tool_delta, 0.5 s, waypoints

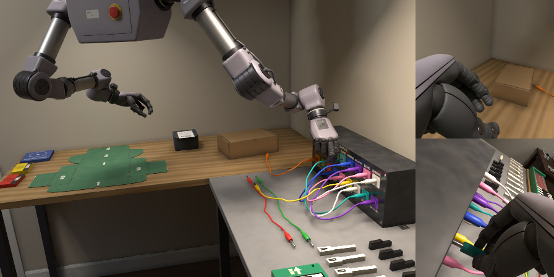R 389 458 1194, 8 100 1, 7 0 -100, 6, tips 15 35 124, 21 57 125, 5 56 125, -12 43 56, -28 40 51. L -279 344 1554, 63 75 -20, -51 21 -83, 22, tips 15 -28 124, 22 -65 125, 5 -66 125, -11 -40 66, -27 -38 59. Base. Camera 596, -2 29 96, 100 6 0

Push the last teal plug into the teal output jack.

R507499500500500500494t507536481i498476487m500484491r500500500l500499501 L500500500500500500501t500500501i500500500m500499499r500500500l500500500 B500500500
